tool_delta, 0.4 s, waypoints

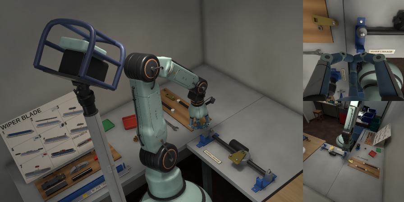R 78 1140 1291, 0 100 1, 9 1 -100, 0, tips 0 -8 134, 6 4 134, -6 3 133. Base. Camera 1227, -8 59 80, 99 13 0

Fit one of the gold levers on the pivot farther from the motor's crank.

R510477486500500466520t500489499i511506499m489507499 B500500500
